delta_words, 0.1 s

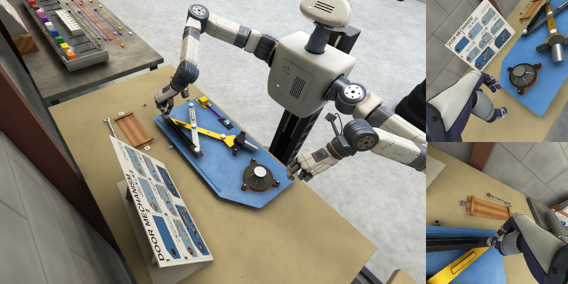R -169 745 777, 0 100 1, -99 0 -15, 0, tips 15 40 124, 17 51 125, 6 44 70, -10 40 62, -21 39 56. L 334 664 423, 0 100 0, 97 0 23, 47, tips 15 -16 124, 24 -78 125, 6 -78 125, -10 -41 66, -21 -39 60. Base. Camera 826, 5 77 63, 100 -6 0

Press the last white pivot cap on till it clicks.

R down 8t501505499i501495498m500500499r500501499l500501499 L close 1t500500500i500500500m500500500r500500500l500500500 B500500500
